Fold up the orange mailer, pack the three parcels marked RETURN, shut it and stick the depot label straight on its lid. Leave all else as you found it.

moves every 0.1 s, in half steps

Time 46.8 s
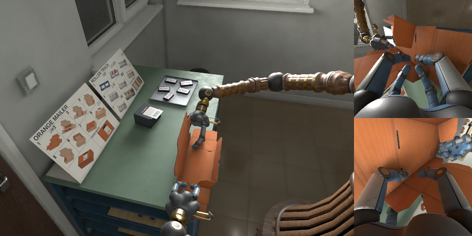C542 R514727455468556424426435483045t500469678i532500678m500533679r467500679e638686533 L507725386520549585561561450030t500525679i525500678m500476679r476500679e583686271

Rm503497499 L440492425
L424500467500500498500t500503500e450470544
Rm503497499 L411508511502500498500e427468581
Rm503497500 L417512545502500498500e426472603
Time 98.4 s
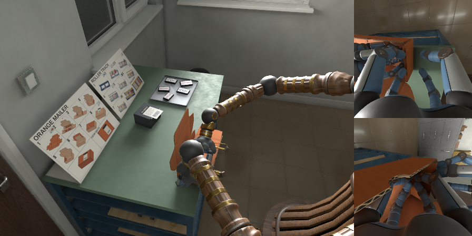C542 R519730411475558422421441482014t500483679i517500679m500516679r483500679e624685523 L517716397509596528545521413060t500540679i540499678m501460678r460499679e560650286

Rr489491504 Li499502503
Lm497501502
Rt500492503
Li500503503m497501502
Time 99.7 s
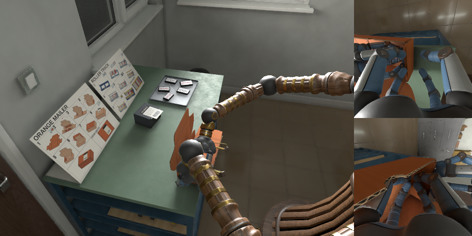C542 R519729410475558422421442482016t500480680i516499679m499516678r482498679e623685523 L517716397510596528545521413059t500540679i539500679m500461679r460499679e560650286

Rt500498501 Li501502501
Rt500499501m501502501r492496503 Lm496498501
R504502503498502500500m501502501r493496503
R506490515498504500500t500499500i502501500m501503501r492497503
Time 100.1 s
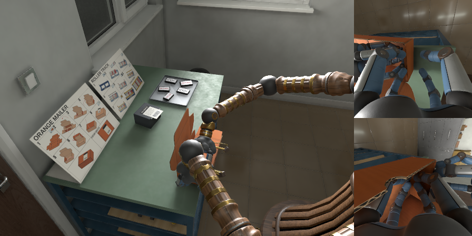C542 R520729411475557422421441483017t500480680i516500679m500517678r481498680e624685523 L517716397509596528545521413060t500540679i540500678m501461678r460499679e560650286

R509484532503504496500t500493500i507501500m501509501r487497502e514482523 L502516498i501503502e492488513
R511484542507504495500t500490499i512500500m500512500r482499501e508468528 L502492498t500499500i501503502m496499502
R511488540517502495500t500489499i515500501m499514500r480500499e494452523 L499474492500500502500t500494500i495501501m498504501r504501501
R511492532528500491500t500493499r488502498e471428515 L496462477512500502500i493499499m501507499r504501500
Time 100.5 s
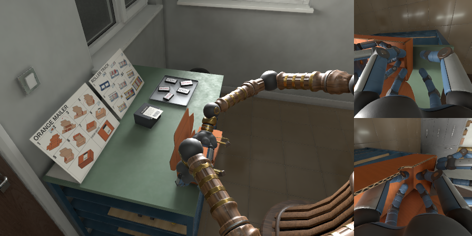C542 R521727419474563427419445481037t500471680i526500679m500527679r467497680e626678529 L516714396509596527545520413059t500538679i540502680m498460680r461500679e560648284

R509494528535498488500i506500500r493502498e457414505 L493464458522500500500t500495500i493498499m502507499r505500500
R508496526535498488500m500502500r498502499e452414496 L489476445529502497500t500497499i495499498m501505498r504500499
R508498526535500488500r504502500 L483480444535502496500t500493497i490500496m501510496r510500496
R508500528537500488500r506501500 L483484446535502496500t500498499i498500499m500502499r501500499
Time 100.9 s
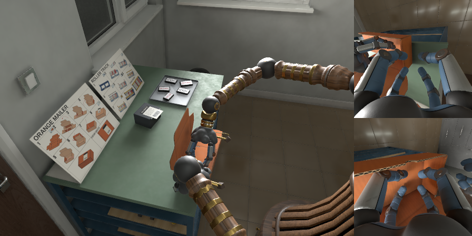C542 R523727426481582445414459469046t500467679i532500679m500533679r461499679e617660530 L513707386511588547544538419044t500531678i531500678m500468678r467500678e569656271

R507498530537500488500r506501500 L477484454533502495500t500501501i501500501m500499501r500500501
R507498530537500488500 L468482464534502493500i504500502
R507500530535500488500e453436464 L455480480531502487500e501538518
R505500529535500488500r501500500e454440458 L440480496528500480500t500501500e474520546
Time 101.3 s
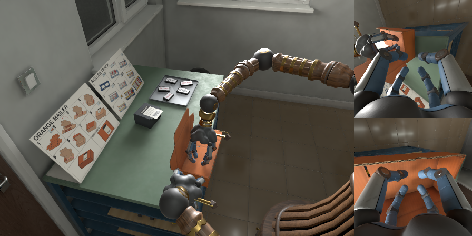C542 R525727433489595469411477460046t500467679i532500679m500533679r466500679e608644525 L506703379517572567546554430045t500532679i532500679m500468679r467500679e575667267

R505500529535500488500e455448454 L429480512526500480500e458510568
R508502528537498488500e456454448 L423484522526500480500e449506585
R506504523530500491500 L426490530525500484500e448502593
R505512517521500493500 L429494539522500490500e449492599
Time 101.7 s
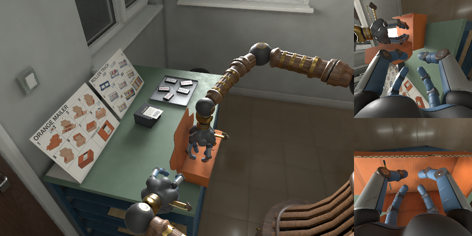C542 R525728439497600491410493456046t500467679i532500679m500533679r467500679e600634516 L491699382527556578554558439045t500533679i532500679m500468679r467500679e565668284

R506516511513500494500 L437496548519500495500
R505518507507500497500 L457498564515498496500
R504520503 L481502576511498498500
R504520501 L507500580
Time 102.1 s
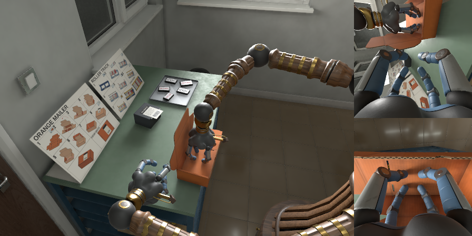C542 R526732441500600500410500456046t500468679i532500679m500533679r467500679e598634513 L479698396530542585557564448045t500533679i532500679m500468679r467500679e558667302

R504520501 L521498570e496508526
R502522500 L515498541e498502512
hold
Ri501499501
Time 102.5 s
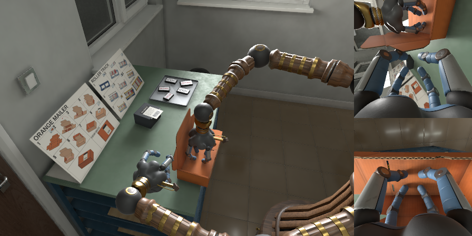C542 R526732441500600500410500456046t500468679i532500678m500533678r467500678e597635512 L482698405530542586557564449046t500533679i532500679m500468679r467500679e558668305

Rr501500501
Rm500500501 Li501501500
hold
L504500503
R504522501m500501501
L502498502
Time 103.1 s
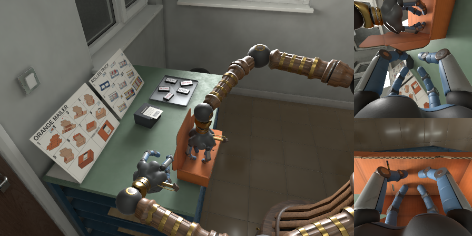C542 R526732441500600501410500456046t500467679i532500678m500532679r467500679e597634512 L482698405530542586557564449045t500533679i533500679m500468679r467500679e558669304

L502498502
Ri502500501
hold
R504526501
R504534501
R504536501i502500502 L514500498
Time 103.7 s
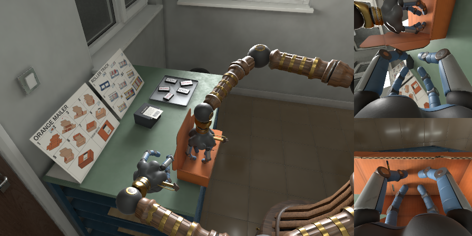C542 R526732441500600501410500456046t500467679i532500678m500532679r467500679e597635512 L482698405529543586557564449045t500533679i533500679m500468679r467500679e558668305

Rm500502502r500501501 L532500493
L540500491
L542500491i500500501
L541500499i502502501e517516470
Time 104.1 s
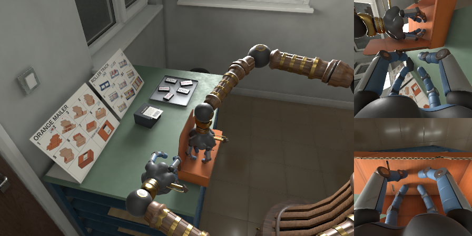C542 R526732441499600501410500456046t500467679i532500678m500532679r467500679e598635512 L491698403529543586557564449045t500533679i531497678m500468679r467500679e562674296

L541500509e514514478
Ri503500502 L535502520i503504501e510514489
L526502529i504504502e502510502
Rm501503501 L520500536i506505502e498508512
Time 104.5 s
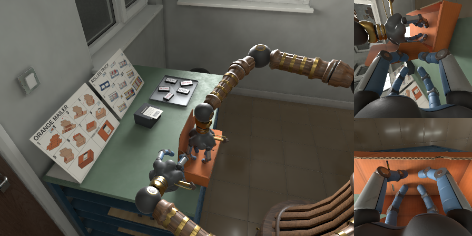C542 R526732441499600501410500456045t500467679i532500678m500532679r467500679e598635512 L497698407529542586557564449045t500533679i527499677m500468679r467500679e565676292

Rt500500501r501502500 L516500539i507504503e495504515
L515502543500502500500i510503504e493502519
Rm501503502 L513500543i511500505e495502519
Ri504500502 L514500539i508498503e497504516
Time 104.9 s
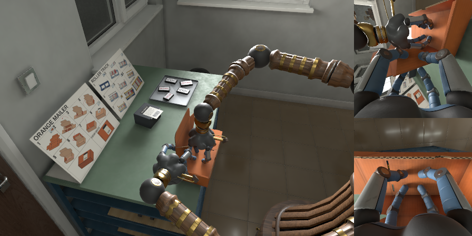C542 R526732441500600500410500456046t500467679i532500679m500532678r467500679e597635512 L500698414530542585557564448046t500533679i534504679m499468679r467500679e564677295

L514500535t500499500i502497501m501501500r501500500e498504514
Rm501503502 L510500524t500494500i491496499m501500500r507500500e496502511
L502500512t500488500i496497499r512500500
Rm501504502 L497500506t500488500i498498499r512500500
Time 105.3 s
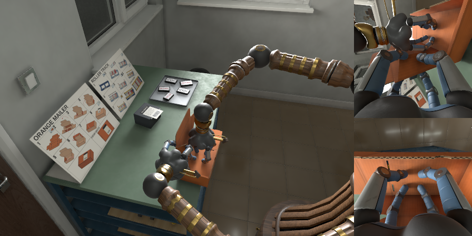C542 R526732441500600500410500457046t500467679i532500679m500532679r467500679e597635512 L501698419530542585557564448037t500524679i533501680m500468679r472500680e564677296

Ri504500503 L495500503t500488500r499500499
Lt500500498i490499497m500505498r506500496
Rr501502501 L497500504t500494494i481500492m500515493r516500490
Lt500491491i476500488m500522489r524501487
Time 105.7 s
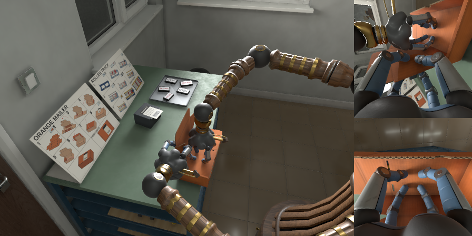C542 R526732441500600500410500456046t500467679i532500679m500532679r467500679e597635512 L501698419530542585557564448024t500519676i523501676m500475675r479500677e563677297

Rt500499501 L496500501t500493495i484499492m500515493r517500491
Lt500494497i492499497m500507498r512501494
Ri505500502 Lt500494497i494499498m500504499r511501494
Li493499497m500505498r512501494
Rr500502501 L500498500t500496498i497499499m500501500r509501496
Rm500504503 Lt500495497i495500497m500504498r511501494
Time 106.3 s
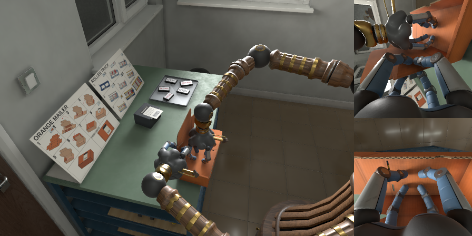C542 R526732441500600500410500457046t500467679i532500679m500532679r467500679e597635512 L500698419530542585557564448013t500515674i516501673m500483673r484500675e563677298

Ri505500503 Lt500497498i498500499m500501500r508502495
Lt500495498i496500499m500502500r510502495
R504530501
R504522501
R504514501t500499501m500505502 Lt500494497i495500498m500503499r511502494
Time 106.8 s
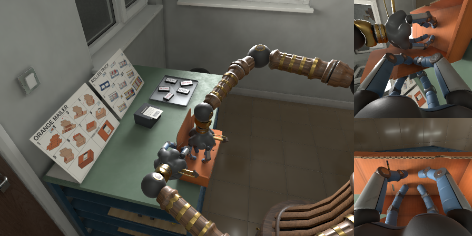C542 R526731441500600500410500457045t500467679i532500679m500532679r467500679e598635513 L500698419530542586557564448013t500515675i516501674m500483674r484500675e563677298

R504506501i506500502e498502498 Lt500493497m500504499
R504504501500498500500m500506502e497500495 L502498498500498500500i495501498r511503494
R502504498500496500500e495502493 L505498497500496500500m500504498
R502504498500496500500
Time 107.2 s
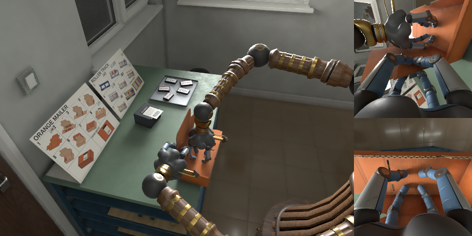C542 R526731441500600500411500455047t500467680i534500680m500533679r468501679e598634513 L500698419529542586558564449012t500514675i515502674m499483674r484500676e564678296

R502504500500496502500r499500500 L505498497500496500500r512504493
R500504500500496500500t500500499i503500501r499499499 L505498497
R500504500500496500500m499503501 L505498497500496502500
R500506500500496500500 L503500496500496500500
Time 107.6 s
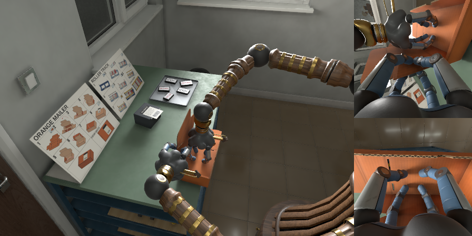C542 R525731441500600500412500452048t500467679i535500680m500534680r467501679e598634512 L500698418526542587559564451011t500514675i515502674m499483674r485500676e565678294

R502506502500496500500i501500500m499503500r500499500 L505500497500496500500
R500504502500496500500m499502500 L505498497500496500500t499493496r512505493
R500504502500496500500i500499500 L505498497500496500500t499492495i494500497m500505498r514505492
R500504502500496500500i499500500 L504498499500496500500t499492495i495500497
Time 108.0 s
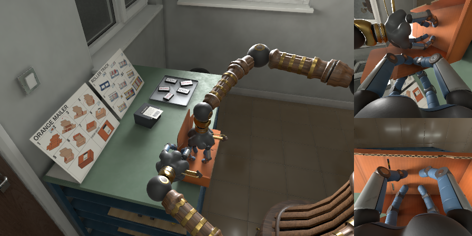C542 R525731441500600500413500450049t500467679i536500679m500535679r467500679e598634513 L501698418524542588560564453011t500514675i514502674m499484674r485500676e566680292

R500504502500496500500i498500500m499500500 L504498499t499493495i497500498m500503498r512505492
L504498499500498500500t499493495
R502504502i498500500m500499500 Lt499493496m500502499r513506493
Ri498500500
Ri497500500m500498500
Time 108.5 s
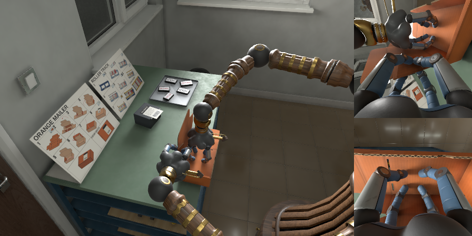C542 R525731441499600499414499449049t500467679i534500679m499535679r467500679e598634513 L501698417523542588561564454011t500514675i515503674m499483674r485500676e567680291

Lt499492495i497500499r513506492
R502508502
R502514502m501498499 L502498500t499493496m500502499r512504493
Ri498501499 Lt500497498i499500499m500501499r505503497
R504514503t500501500 L502498500500502500500t500501500i500500499m500499500r499500500
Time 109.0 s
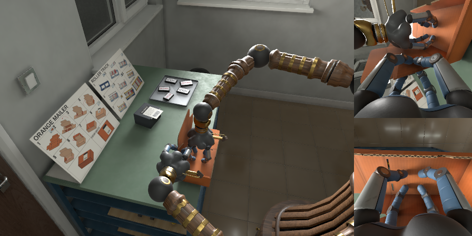C542 R525732441500600499414499449046t500467678i533500679m500532679r467500679e598635512 L501698417523542588561564454012t500515675i515503674m499483674r484500676e567680291

Lt500501500i501500500
L504500499500502500500t500502500i502500500m500498500r499500500
R502514502t500500501m500500501 L504500499500502500500t500502500i503500500m500497500r498501500
L502500498500504500500t500504500i505499500m501496500r497501499
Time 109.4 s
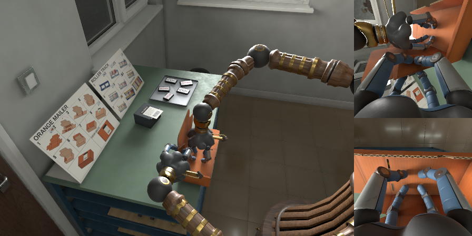C542 R525732441500600500414500449045t500468679i532500678m500532679r467501678e597635512 L501698417524542588560564453018t500518676i517504674m498480674r481498677e567680292

Rr500498501 L501500494t500514502i515498503m502486503r487502501
Ri501500501m499501501 L500500486t500517502i518496504m502482503r484502501
L497500471t500512502i519496504m501485503r483502502e502494488
L493498458t500504501i514496503m500494502r494500501
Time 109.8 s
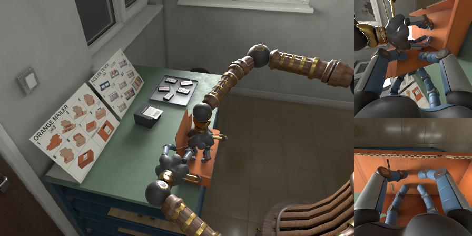C542 R525732441500600500414500449045t500468679i532500679m501532679r468500679e597634512 L501698412525542587560564452050t500534678i536500678m500464678r465500678e567680290

L488498449i509497502m500501501r500500501
Ri502500500 L487498445498500500500t500499501i504498502m500504501
Rt500499501m499502501 L497502445494500501500i495501500e506488475
L516504452487500504500i491502499
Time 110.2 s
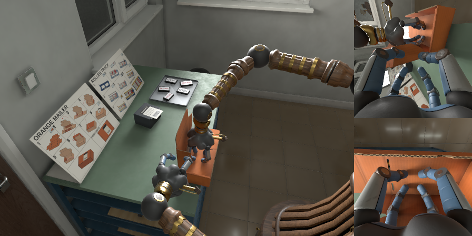C542 R525732441500600500414500449045t500468679i533500679m501532679r468500679e597635512 L499699400525544586560563450047t500533679i540499680m500466679r467500678e569679285

Rr499499501 L541506462479500507500
Rm498503501 L561510474470500509500
L572512480464502510500e513456449
R504514503 L574512480464502510500i499500500e506442452
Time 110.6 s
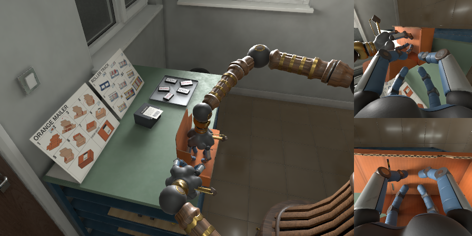C542 R525732441500600500414500449045t500468679i533500679m500532679r468500679e597634512 L510701394521562576556556439046t500533679i533500679m500467679r467500678e574673273

R505496509496500501500i500500501 L571512486464500508500
R508474515493500503500m498503501 L568512493464500508500
R512466535483500505500t500499500i499500500m500501500r499499500e540496553 L561510510464502508500
R520474560470500507500t500500499m501499499r500500499e572514587 L554508527464502508500
